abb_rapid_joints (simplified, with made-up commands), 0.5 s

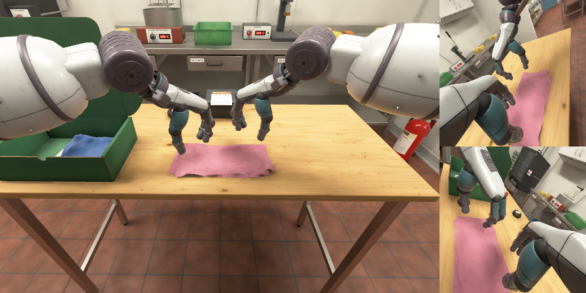R joints 129 47 -89 105 83 -58 18, 783 -88 80, -1 0 -100, 73 68 -1, 56, tips 21 20 153, 30 96 155, 6 96 154. L joints 123 49 -81 114 77 -63 24, 723 71 81, 0 0 -100, -72 69 0, 56, tips 22 -20 153, 30 -96 155, 6 -96 155. Torso joints 290. Base. Head 0 37. Camera 261 0 414, 80 0 -60, 0 -100 0
T_ROB_R: MoveAbsJ [128.9,46.8,-88.7,104.6,82.7,-57.8,17.6], v10, fine, tool0;
T_ROB_R: g_MoveTo 56.3;
T_ROB_R: Set_thumb [21.3,19.5,153.4];
T_ROB_R: Set_index [29.7,96.1,154.6];
T_ROB_R: Set_middle [6.2,96.3,154.4];
T_ROB_L: MoveAbsJ [122.7,48.7,-80.5,114.0,77.0,-63.3,23.7], v10, fine, tool0;
T_ROB_L: g_MoveTo 55.7;
T_ROB_L: Set_thumb [21.7,-19.9,153.4];
T_ROB_L: Set_index [30.0,-96.1,154.8];
T_ROB_L: Set_middle [5.7,-95.9,154.7];
Set_torso [290.5];
Set_base [0.0,0.0,0.0];
Set_head [0.0,37.2];

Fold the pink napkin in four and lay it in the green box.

T_ROB_R: MoveAbsJ [127.1,44.5,-86.7,100.0,94.6,-56.8,-4.9], v50, fine, tool0;
T_ROB_R: g_MoveTo 56.1;
T_ROB_R: Set_thumb [21.4,19.1,153.5];
T_ROB_R: Set_index [29.7,96.2,154.5];
T_ROB_R: Set_middle [6.2,96.5,154.4];
T_ROB_L: MoveAbsJ [122.0,47.3,-79.9,111.7,87.6,-60.7,4.4], v60, fine, tool0;
T_ROB_L: g_MoveTo 55.5;
T_ROB_L: Set_thumb [21.8,-19.2,153.4];
T_ROB_L: Set_index [30.2,-96.7,154.7];
T_ROB_L: Set_middle [5.5,-96.0,154.9];
Set_base [0.0,0.1,0.0];
